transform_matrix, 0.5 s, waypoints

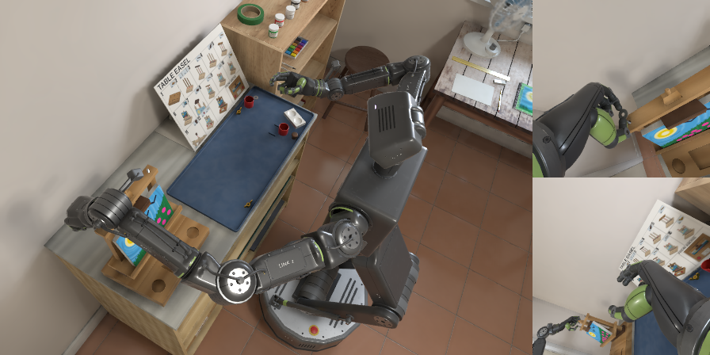R 445 -229 290, 26 94 23, 97 -25 -6, 51, tips 15 14 124, 23 79 125, 6 79 125, -10 40 66, -21 39 60. L 579 499 347, 0 0 -100, -100 -7 0, 7, tips 17 -30 107, 18 -61 108, 6 -44 67, -10 -41 60, -21 -41 54. Base. Camera 80 718 1276, 19 -51 -84, -87 -49 10
right matrix: -0.005 0.967 0.256 0.445 -0.240 -0.249 0.938 -0.229 0.971 -0.057 0.233 0.290; gripper: 0.051; thumb: 0.015 0.014 0.124; index: 0.023 0.079 0.125; middle: 0.006 0.079 0.125; ring: -0.010 0.040 0.066; little: -0.021 0.039 0.060
left matrix: 0.066 -0.998 0.000 0.579 -0.998 -0.066 -0.004 0.499 0.004 0.000 -1.000 0.347; gripper: 0.007; thumb: 0.017 -0.030 0.107; index: 0.018 -0.061 0.108; middle: 0.006 -0.044 0.067; ring: -0.010 -0.041 0.060; little: -0.021 -0.041 0.054
base: 0.000 0.000 0.000

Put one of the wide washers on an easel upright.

right matrix: -0.001 0.967 0.255 0.445 -0.233 -0.248 0.940 -0.229 0.973 -0.059 0.225 0.290; thumb: 0.016 0.014 0.124
left matrix: 0.066 -0.998 0.000 0.566 -0.998 -0.066 -0.004 0.500 0.004 0.000 -1.000 0.346; gripper: 0.000; thumb: 0.017 -0.034 0.105; index: 0.019 -0.056 0.106; middle: 0.006 -0.044 0.066; ring: -0.010 -0.042 0.060
